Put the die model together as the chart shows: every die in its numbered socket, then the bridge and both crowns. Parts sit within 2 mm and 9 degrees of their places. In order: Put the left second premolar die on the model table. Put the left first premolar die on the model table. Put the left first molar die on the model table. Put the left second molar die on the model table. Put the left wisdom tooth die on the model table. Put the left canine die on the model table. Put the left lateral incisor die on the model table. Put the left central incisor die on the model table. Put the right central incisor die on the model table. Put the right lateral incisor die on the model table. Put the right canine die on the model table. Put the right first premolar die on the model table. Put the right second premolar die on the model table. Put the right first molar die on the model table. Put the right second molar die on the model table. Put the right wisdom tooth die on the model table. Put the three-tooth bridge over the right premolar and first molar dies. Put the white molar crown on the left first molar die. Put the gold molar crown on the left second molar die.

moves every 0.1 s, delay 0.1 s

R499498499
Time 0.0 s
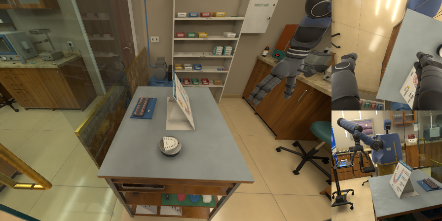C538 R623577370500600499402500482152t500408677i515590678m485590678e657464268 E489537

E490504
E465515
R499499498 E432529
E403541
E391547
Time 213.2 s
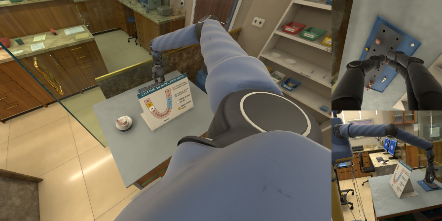C553 R485695480500600499583499445004t500485676i515508676m485515678e550558408 E455552

R487476487500496500500
R480477481500493500500
R472480475500490499500
R466483470500488499500
R461487467499487500500e478492502
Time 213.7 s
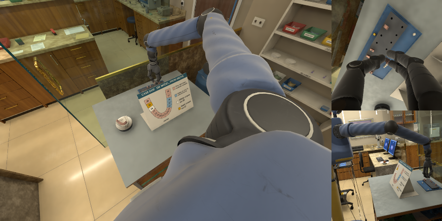C553 R475684472501600499589499455004t500485676i515508676m485515678e551551409 E455552

R460490464499486500500
R458491463500485500500
R459494463500485500500
R459495462499485500500
R458495461499485500500
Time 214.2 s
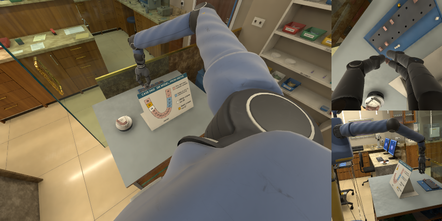C553 R454680454501600499598499479004t500485676i515508676m485515678e542547409 E455552

R460495460500486500500
R462495458500486500500e471496499
R465495456500485500500
R469495456500486500500
R475497456499487500500
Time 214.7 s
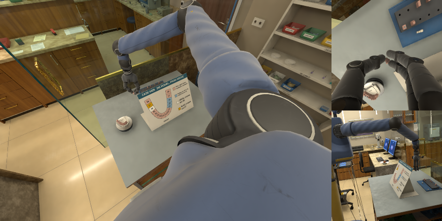C553 R434680433502600500600498506004t500485676i515508676m485515678e528545409 E455552

R479496457499488500500
R484496458500488501500
R488496458500488501500e488497498
R493496457499489500500
R497496458499490500500
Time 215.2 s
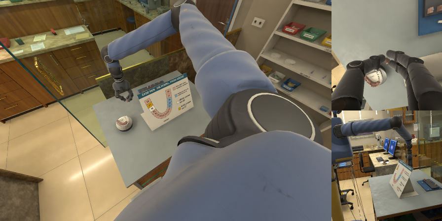C553 R424678411501600500596499528004t500485676i515508676m485515678e521543408 E455552

R502497458499489500500
R504498458500489500500
R504499459500490500500
R504500462499491500500
R504502467499492500500t500502500m500494498
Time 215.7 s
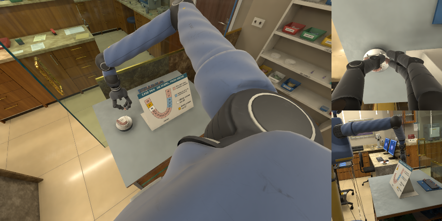C553 R425678391501600500589499546004t500485676i515508676m485515678e519542408 E455552

R504504471500493500500e494502499
R503506475500495499500
R502506479499496499500
R501508484
R501509489
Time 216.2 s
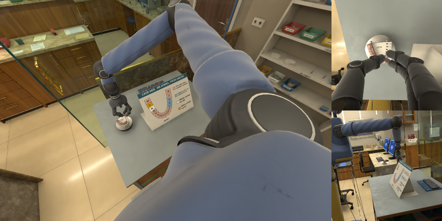C553 R427681378502600500584498555004t500484677i515508676m485515678e516543408 E455552

R501507494
R501504497
hold
Rt500504498i500499500
hold
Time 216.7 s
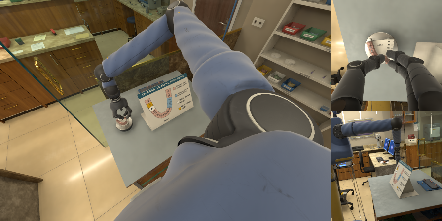C553 R427684376502600499584499555004t500484677i515508676m485515678e515545408 E455552

hold
hold
R500500500500499501500
R500502500499499502500
R501504501497500503500
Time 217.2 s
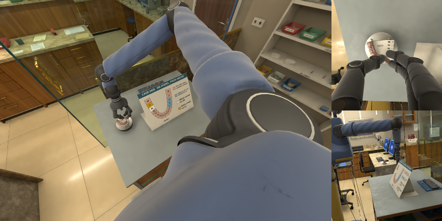C553 R427684377501600499583500555003t500485676i515507676m485515678e515546408 E455552

R500505501495500505500
R500505501495499505500
R501504500496499504500
R500504499498500503500
R499504499499500502500
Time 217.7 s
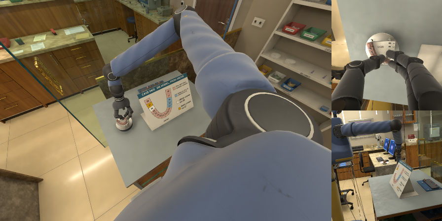C553 R427688377494599492583510556003t500485676i515507676m485515678e523550409 E455552

R499503499499500501500
R500501499
hold
hold
R500499498
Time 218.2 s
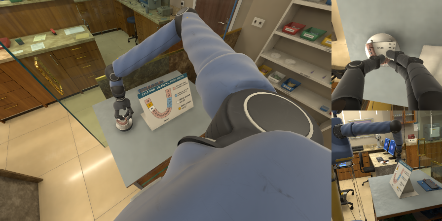C553 R427689377493599491582511555003t500485676i515507676m485515678e524551409 E455552

hold
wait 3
R500499498500500499500
R500501497
R500502497500500498500
R501503497
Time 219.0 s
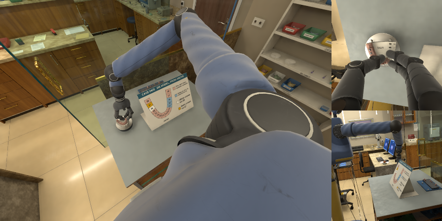C553 R427689377494599490583510556003t500485676i515507676m485515678e523551409 E455552

R500502497
R500501498
R500500499
hold
R500499498
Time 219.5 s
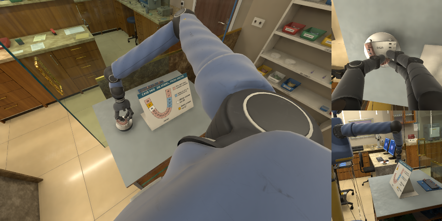C553 R427691377495599490583509555003t500485676i515507676m485515678e522552409 E455552

hold
hold
hold
R500499498501500500500
R500499498502500501500
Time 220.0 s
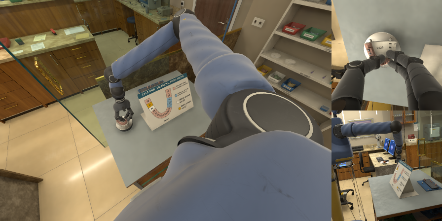C553 R427691376495599491583509556003t500485676i515507676m485515678e522552409 E455552

R500500497504500501500
R501501497505500501500
R500501497505500500500
R500500497504500500500
R500500497
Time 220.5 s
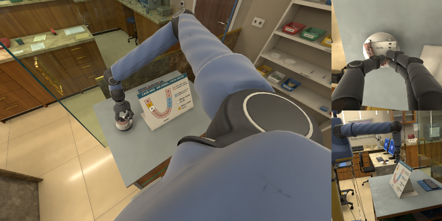C553 R427692376495600497583506556003t500485676i515507676m485515678e521552409 E455552

R500500498502500500500t500502499m500495498
Rt500501500m500498499
Rt500499500i500501500m500501500
Rt500498500i500503500m500502500
Rt500497500i500504500m500503500
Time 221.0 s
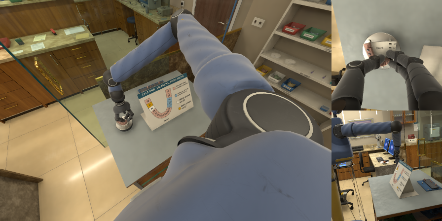C553 R427692376495600500583505556006t500483676i515508676m485516678e520552409 E455552

Rt500496500i500505500m500504500
Rt500498500i500507501m500502500
Rt500499500i500507501m500501500
Ri500506501
Rt500499500i500504501
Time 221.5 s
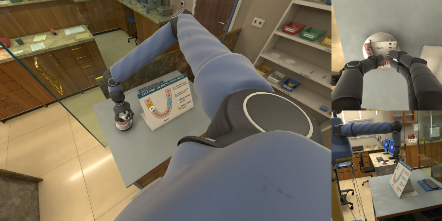C553 R427692376494600500583505556015t500480677i515516677m485519678e520552408 E455552

hold
hold
R500494498
R500489498e503493501
R500480499e504488501
R500474501
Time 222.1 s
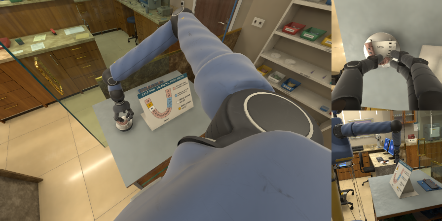C553 R427689376494600500583505556017t500479677i515518678m485519678e520550409 E455552

R499472506500502500500
R498474514500505500500
R497480524500507499500
R496487532500509498500
R494492540500512498500e501497500
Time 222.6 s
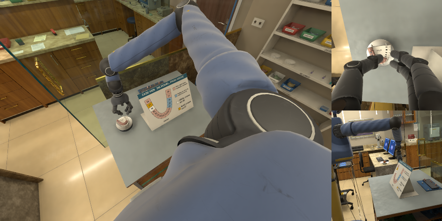C553 R426678386495600500588504548017t500479677i515518678m485519678e524544409 E455552

R494497544500514498500e499498500
R496500546500514498500e498502500
R499502547500514499500e499503500
R504503546501514499500e501507500
R509503547501515499500e502508500
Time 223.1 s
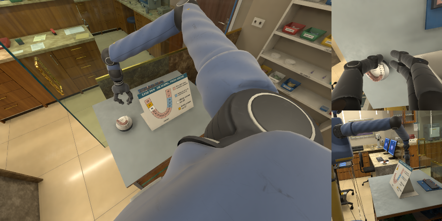C553 R425678408498600499596502527017t500479677i515518678m485519678e524543409 E455552

R514503549500515499500
R518503551500516499500
R523505550500516498500
R525503549501516498500
R528504547500517498500
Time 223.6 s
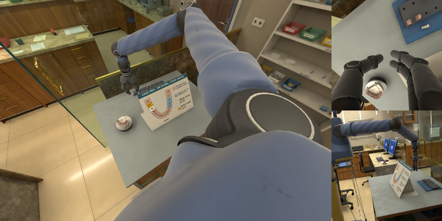C553 R435681437501600499600499496017t500479677i515518678m485519678e529547409 E455552

R530504546500517498500e504508501
R530504545500516499500e503507501
R529503543500515499500
R528504538500514499500
R526505535500513499500
